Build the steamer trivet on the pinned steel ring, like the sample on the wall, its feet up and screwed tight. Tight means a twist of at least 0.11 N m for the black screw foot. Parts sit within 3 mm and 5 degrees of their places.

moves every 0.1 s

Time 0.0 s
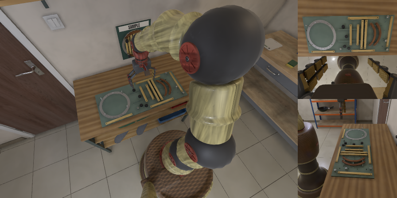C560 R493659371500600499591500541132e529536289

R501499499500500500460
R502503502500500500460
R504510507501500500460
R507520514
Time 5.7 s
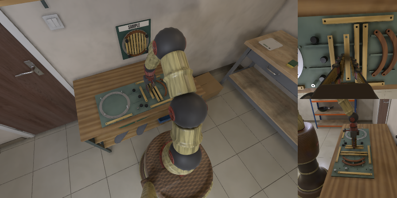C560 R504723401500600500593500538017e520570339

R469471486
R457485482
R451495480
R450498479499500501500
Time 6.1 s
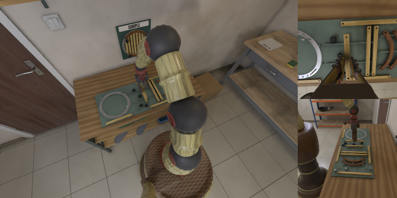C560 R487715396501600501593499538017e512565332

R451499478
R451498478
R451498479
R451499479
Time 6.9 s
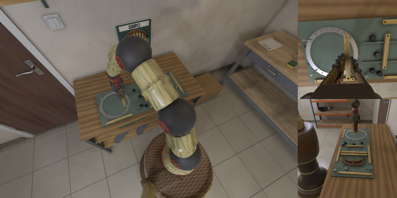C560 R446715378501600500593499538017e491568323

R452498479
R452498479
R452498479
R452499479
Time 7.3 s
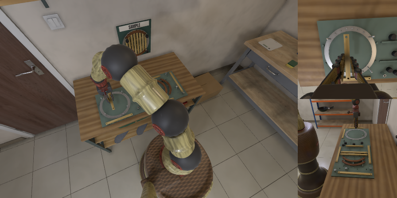C560 R425715370501600500593499538017e480572319

R455499481
R460499483
R472501487
R484504492
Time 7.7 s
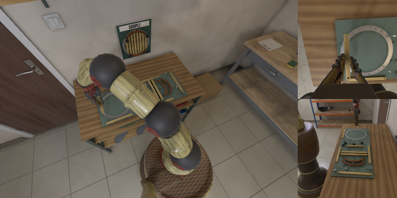C560 R408716363501600500593499538017e472577315

R495503497
R500500499
hold
hold
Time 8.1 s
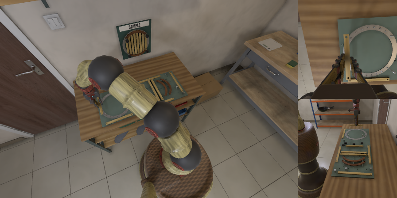C560 R406717362500600500593500538017e471578315

hold
hold
R502498500
hold
hold
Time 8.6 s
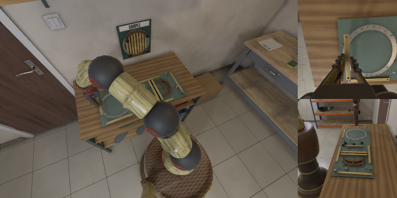C560 R406717362500600500593500538017e471578315

hold
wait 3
R509499501
R515501503
R513503502500499501500
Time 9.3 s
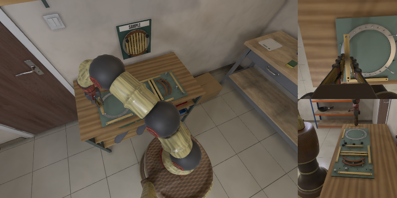C560 R409718363500600500593500538017e472577316

R507504501
R503505500
R501505500
hold
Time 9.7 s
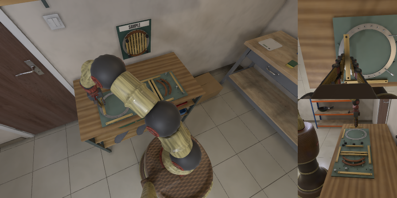C560 R411720363500600500592500538017e472578317

R501499499
hold
hold
R501505499
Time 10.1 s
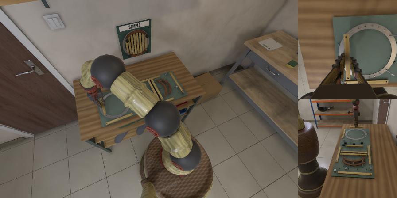C560 R411721363500600500592500538017e472578317

R501514499
R501519499
R501519500
R501513500
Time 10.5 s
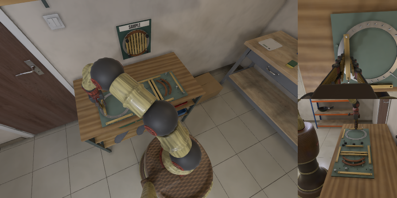C560 R411728363500600500592500538017e470583318

R502508499
R502502499
hold
hold
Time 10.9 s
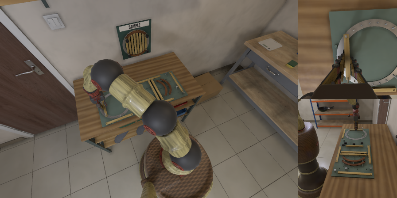C560 R411731363500600500592500538017e469585319

hold
R501498500500500500510
R501498500500500500506
hold
hold
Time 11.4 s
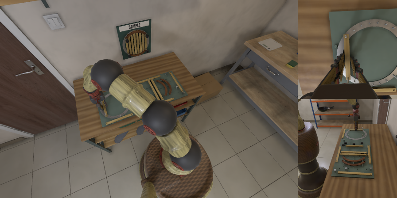C560 R411731363500600500592500538023e469585319

hold
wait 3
R501488499
R503476500
R511464504
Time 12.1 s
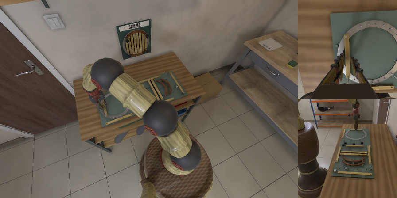C560 R411726363500600500592500538023e471582318

R523462509
R536472516
R547487520
R552497522
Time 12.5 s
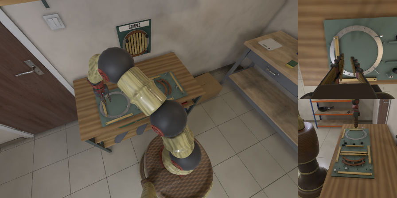C560 R424716369499600500592501538023e480572319

R552498523500501499500
R553498523
R553499522
R553498523
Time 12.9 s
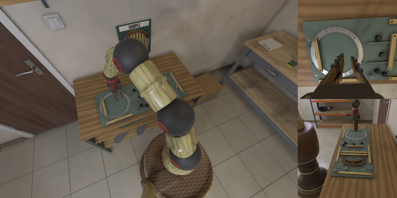C560 R446716379499600500593501538023e492569324

R553498522
R553498523
R553499522
R552499523
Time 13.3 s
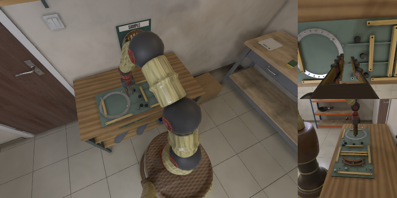C560 R468716388499600499593501538023e503567329

R552498523
R553498522
R553498522501501499500
R553499522
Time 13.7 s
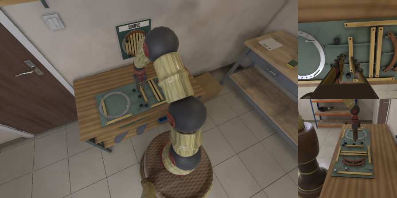C560 R489716398499600500593501537023e514566334

R552499523
R552499523
R552498523
R552498522
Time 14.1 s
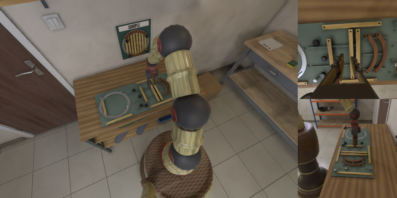C560 R511716408499600500593501537023e525568339

R552498522
R552498522
R552499522
R552499522
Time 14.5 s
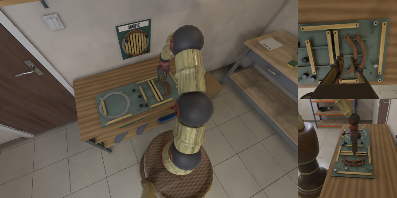C560 R533716417499600500593501537023e536571344

R551498522
R551498521500501499500
R550498521
R548498521
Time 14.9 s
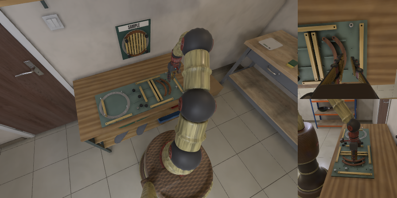C560 R554716427499600499593501536023e547577348

R543500518
R529505512
R514510505
R504508501
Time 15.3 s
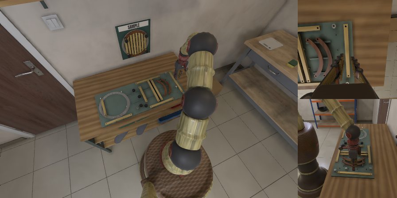C560 R567719432499600499593501536023e554583352

hold
hold
hold
hold
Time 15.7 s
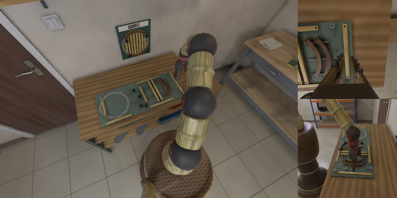C560 R568720433500600500593501536023e554583353

hold
hold
R498498498
hold
hold
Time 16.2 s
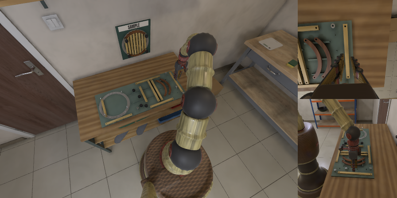C560 R567720433500600500593501536023e554583352

hold
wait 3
R497508500
R496517500
R497524500
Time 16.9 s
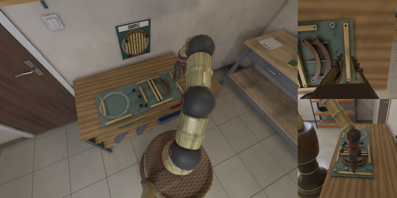C560 R566725433500600499593501536023e554586354

R499522500
R499517498
R499510498
R500503499
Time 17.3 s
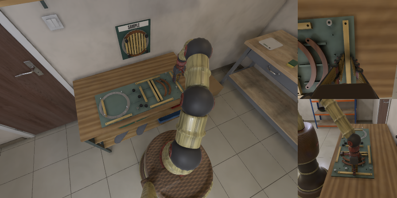C560 R566732433500600499593501536023e554591356

R500500499
hold
hold
R499498498501500500487
hold
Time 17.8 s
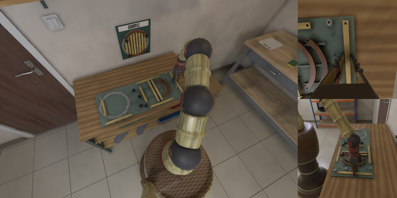C560 R566732433500600500593500536023e554591357

hold
hold
hold
hold
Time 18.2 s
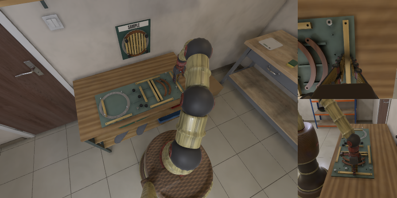C560 R566732433500600500593500536017e554591357

hold
R500498499500500499492
hold
R500498499500500500500
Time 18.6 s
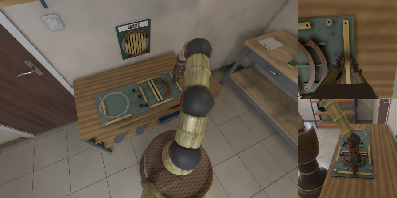C560 R566732433500600500593500536017e554591357

hold
hold
hold
R499488499
